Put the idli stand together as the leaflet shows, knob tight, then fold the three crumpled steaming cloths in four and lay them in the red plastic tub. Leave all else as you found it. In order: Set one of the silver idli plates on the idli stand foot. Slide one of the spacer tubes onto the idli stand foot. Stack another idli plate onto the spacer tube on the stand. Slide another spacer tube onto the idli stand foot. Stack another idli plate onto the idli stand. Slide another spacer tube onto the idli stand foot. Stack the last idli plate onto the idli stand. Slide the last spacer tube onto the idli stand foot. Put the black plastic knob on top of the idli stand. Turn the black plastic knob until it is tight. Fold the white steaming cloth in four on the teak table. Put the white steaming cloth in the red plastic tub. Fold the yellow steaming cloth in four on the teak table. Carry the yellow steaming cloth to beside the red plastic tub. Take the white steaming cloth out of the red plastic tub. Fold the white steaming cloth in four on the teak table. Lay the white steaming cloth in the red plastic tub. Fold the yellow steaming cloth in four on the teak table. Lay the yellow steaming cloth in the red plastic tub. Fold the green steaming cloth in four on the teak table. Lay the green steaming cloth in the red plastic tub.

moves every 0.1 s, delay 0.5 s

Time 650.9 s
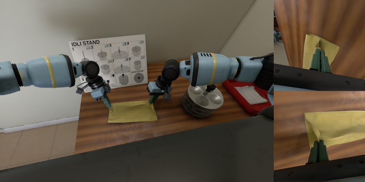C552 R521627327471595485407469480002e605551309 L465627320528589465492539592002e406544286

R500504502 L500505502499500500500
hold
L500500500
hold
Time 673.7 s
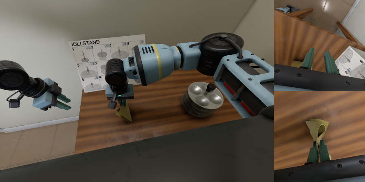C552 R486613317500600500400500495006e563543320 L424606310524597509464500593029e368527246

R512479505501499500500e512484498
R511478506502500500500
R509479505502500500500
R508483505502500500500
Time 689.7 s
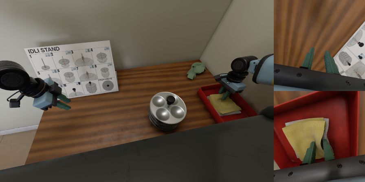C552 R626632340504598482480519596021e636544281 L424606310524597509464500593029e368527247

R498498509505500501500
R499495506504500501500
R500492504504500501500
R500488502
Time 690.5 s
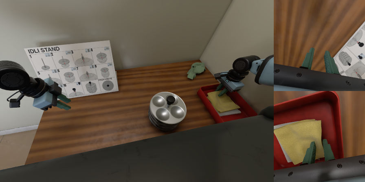C552 R624630346501600496480504598021e638543278 L424606310524597509464500593029e368527247

R500487500
R500487500
R500487500
R500487501500500500503
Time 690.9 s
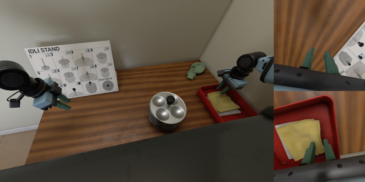C552 R624624347501600499480501598024e639542276 L424606310524597509464500593029e368527247

R500487501
R499488502
R499488503
R499488504
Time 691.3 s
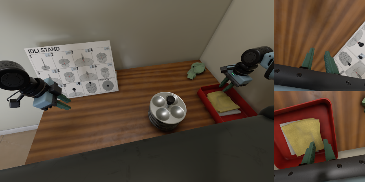C552 R624618347501600499480501598024e640541274 L424606310524597509464500593029e368527247

R499488505
R499488506500500501503
R499488507e497494506
R498488508500500500500
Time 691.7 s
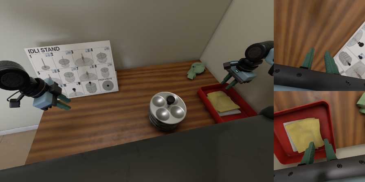C552 R624613347501600499480501598027e640540274 L424606310524597509464500593029e368527247

R498489507
R499495504
R500498502
hold
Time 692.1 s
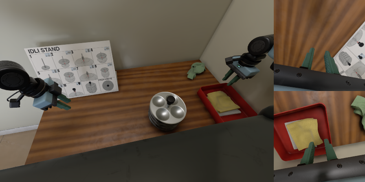C552 R624607350500600499480501598030e639539275 L424606310524597509464500593029e368527247

hold
R497500501500496499500
R494500502501492498500
R492500504501488498500
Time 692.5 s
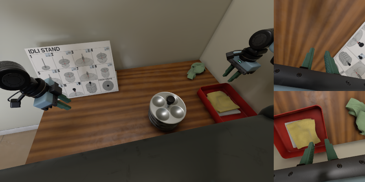C552 R623604352500600499480501598030e638538277 L424606310524597509464500593029e368527247

R491500505501485497500
R490500506501484497500
R490500506501484497500
R489500506501483497500
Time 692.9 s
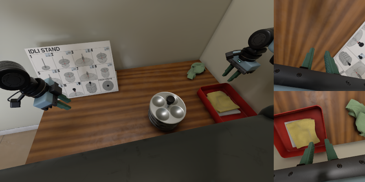C552 R622604353502600500474501597030e638538278 L424606310524597509464500593029e368527247

R489500505501483497500
R489500505501482497500
R489500506501482497500e496495506
R490500506501483496500e496496506
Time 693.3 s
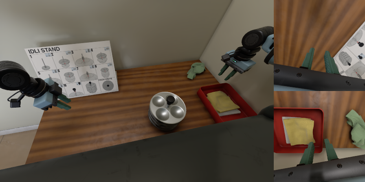C552 R618604355506600502452501588030e637538280 L424606310524597509464500593029e368527247

R489499507502483497500e497499505
R489500506501483497500e497499504
R490499506501483497500
R489500506501483496500
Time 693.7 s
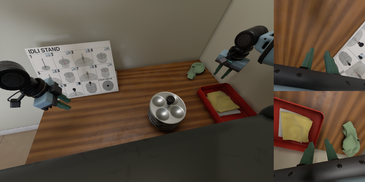C552 R613604358509599506430502571030e635537283 L424606310524597509464500593029e368527247

R489502506500484495497
R489501507500484494500
R489502507500484494500
R489504506500484493500
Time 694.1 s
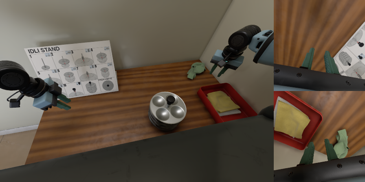C552 R608604360512599510414505551030e634536285 L424606310524597509464500593029e368527247

R489505506500484493500
R488506506499484493500
R488507507499484492500
R489509507500484492500e490498511
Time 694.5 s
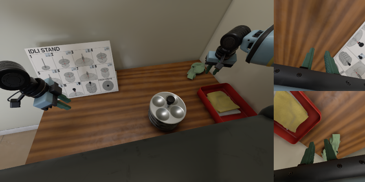C552 R603604363517598514405513528027e631536289 L424606310524597509464500593029e368527247

R489510506500484493500
R489509507500484493500
R491510507499485493497
R492512507499485493497
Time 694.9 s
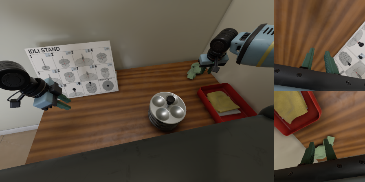C552 R598607366524595518403524503027e627536293 L424606310524597509464500593029e368527247

R493513507500484493500
R494512506500484493500
R496513506500485493500
R498516507500485491500
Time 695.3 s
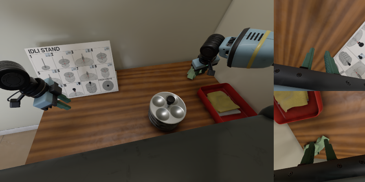C552 R593611369529592524408534480025e623537297 L424606310524597509464500593029e368527247

R500517507500486489497e489503509
R502519506500488490500
R503518505500490491500
R503516504500492493500
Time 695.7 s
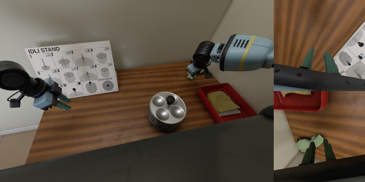C552 R591617372532589531420544459024e620539300 L424606310524597509464500593029e368527247

R502511503501495495500
hold
R500501500500499499500
R500500500
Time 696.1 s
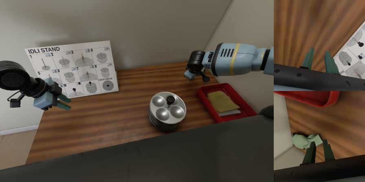C552 R591625375539584538437555445021e615541303 L424606310524597509464500593029e368527247

hold
hold
R502502501501498500500
R504504503502496499500
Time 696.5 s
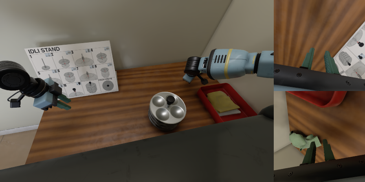C552 R592628375541582541442558442021e614543304 L424606310524597509464500593029e368527247

R506506504503495497500
R506508505504494497500
R507508505504493497500e505509496
R506507505504493497500e506510495
R505506503503494498500
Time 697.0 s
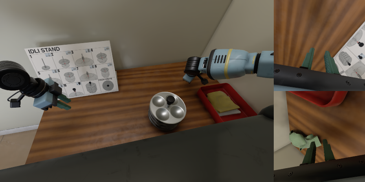C552 R592629376540581542444558441021e615543304 L424606310524597509464500593029e368527247

R503504503502496499500
hold
hold
hold
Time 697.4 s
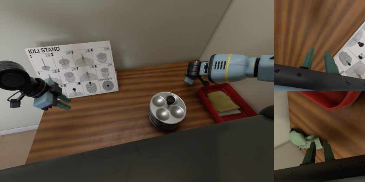C552 R595632378540577550452564440021e617547302 L424606310524597509464500593029e368527247

hold
hold
R500501500
R500502500
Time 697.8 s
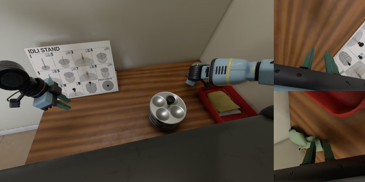C552 R596634379538575554456566439021e617547302 L424606310524597509464500593029e368527247

R500502500
R500502500
R500502500
R500502500
R500502500
R500502500
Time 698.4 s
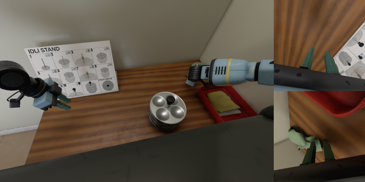C552 R596634379538575554456566439021e617548302 L424606310524597509464500593029e368527247

R500503500
hold
R500500500
hold
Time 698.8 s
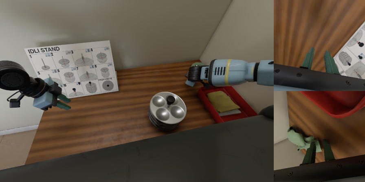C552 R596635379538575554456566439021e617548302 L424606310524597509464500593029e368527247

hold
hold
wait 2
R502499502
R503499504501500499503
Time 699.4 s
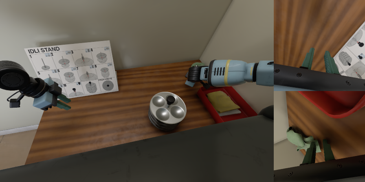C552 R596635379538575554456566439020e616548302 L424606310524597509464500593029e368527247

R503498505
R503499504
R504499505
R503500504
R503499504
R503499504
R502500504
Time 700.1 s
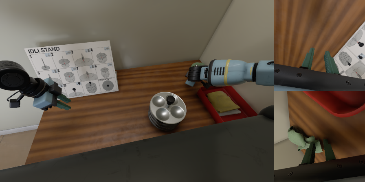C552 R597635380539574555457567440023e616548302 L424606310524597509464500593029e368527247

R502500503
R502500502
hold
hold
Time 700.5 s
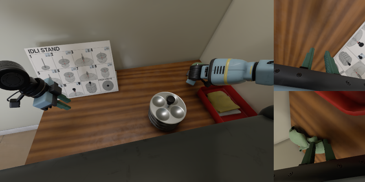C552 R599635382539574555457567440023e616548302 L424606310524597509464500593029e368527247

hold
R500501500500500500497
R500501501500500500494
R500501501
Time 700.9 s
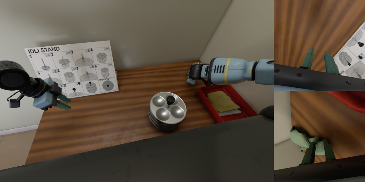C552 R599635383539574555457567440023e616549303 L424606310524597509464500593029e368527247

R499501500499500500497
R499502499
R499502499500500500495
R499502498
R499501498500500500495
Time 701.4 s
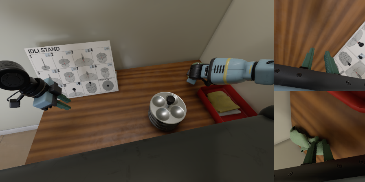C552 R599635384539574555457567440017e615549303 L424606310524597509464500593029e368527247

R499502498
R498503498
hold
hold
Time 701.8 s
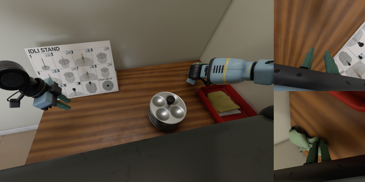C552 R599636383539574554457567439009e615549303 L424606310524597509464500593029e368527247

hold
hold
hold
R501497501
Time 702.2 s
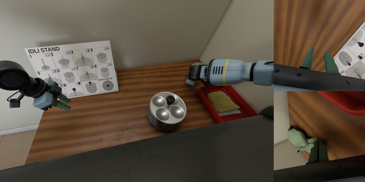C552 R598637382539574554457567439002e615550303 L424606310524597509464500593029e368527247

R501493502
R502490502
R502488503
R503487503
R503487503
R502490503
R501494502
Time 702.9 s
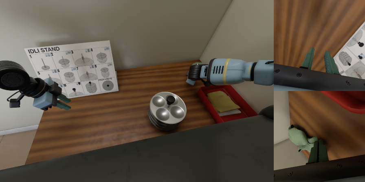C552 R599635383539574554457567439002e616548303 L424606310524597509464500593029e368527247

R500497501
hold
hold
hold
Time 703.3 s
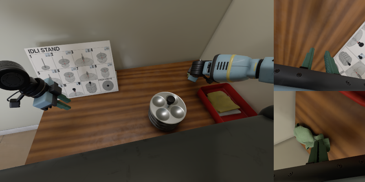C552 R600629384539574554457567439002e617546302 L424606310524597509464500593029e368527247

R501495501499499501500
R502489502497499501500
R504484503496499502500e503487498
R504482504495498503500
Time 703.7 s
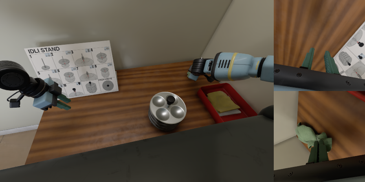C552 R600628385539574554457567439002e617546302 L424606310524597509464500593029e368527247

R504480504494498503500
R503479503494498503500
R502478503494498503500
R501478503494498502500
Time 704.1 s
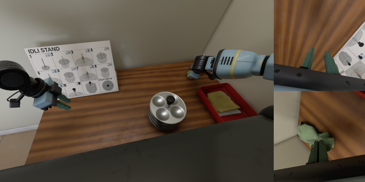C552 R601624385537577552457564436002e618543301 L424606310524597509464500593029e368527247

R501478503495498502500
R500477503495498502500
R500477503495498502500
R499477503495498502500
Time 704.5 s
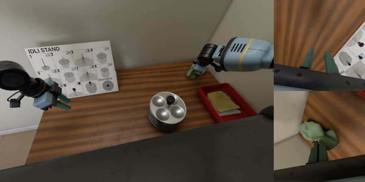C552 R602614387532583546456555429002e620538300 L424606310524597509464500593029e368527247

R499477502495498502500
R499477501495499502500e497489501
R499477500496498502500e497488502
R499477500496498502500
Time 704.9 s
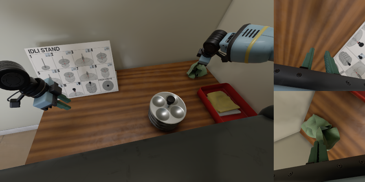C552 R602605388528587540457548424002e620535300 L424606310524597509464500593029e368527247

R498477499496498501500
R497477498497497501500
R496477498497497501500
R496478497497497501500
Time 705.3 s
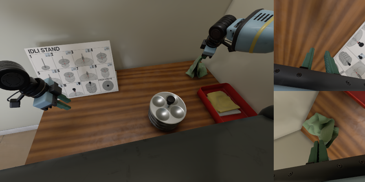C552 R602594389524591534458541419002e619530300 L424606310524597509464500593029e368527247

R494477497497497501500
R494477496497497501500
R494477497497497501500
R494477497497497501500e495487501
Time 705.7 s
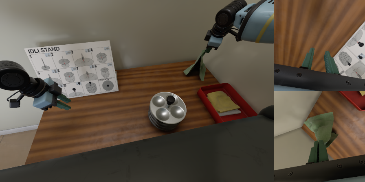C552 R601584388521593530460536416002e619527300 L424606310524597509464500593029e368527247

R493478496497497501500
R492477495498497502500
R492477495499497502500
R492477495499497502500
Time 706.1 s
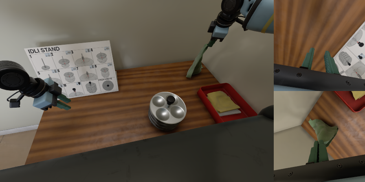C552 R598574387518595527464532412002e618523300 L424606310524597509464500593029e368527247

R491478494498497503500
R490480493498497503500
R489481493499496502500
R488482493499496502500
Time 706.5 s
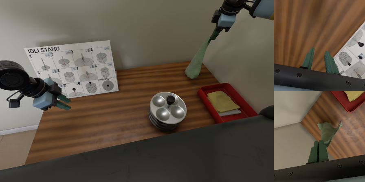C552 R595563384515596525468528410002e617519299 L424606310524597509464500593029e368527247

R487484493499497502500
R485486492499497502500
R483487491499497502500
R482488491499497502500e497490498
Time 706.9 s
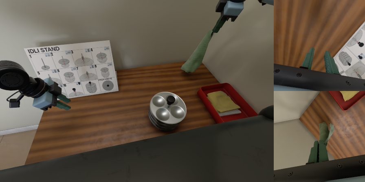C552 R590554381510597523471525408002e616516299 L424606310524597509464500593029e368527247

R482490492499497501500e497492498
R483492492500497501500
R487496493
R491497496499499501500
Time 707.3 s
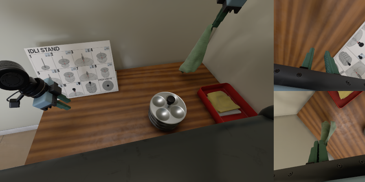C552 R584547378506597523475523406002e615513298 L424606310524597509464500593029e368527247

R494498498
hold
hold
hold
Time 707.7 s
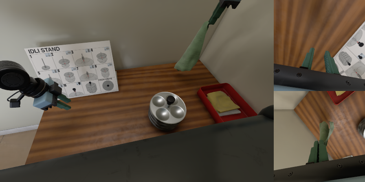C552 R577544374503597522478523405002e614511298 L424606310524597509464500593029e368527247

hold
hold
hold
hold
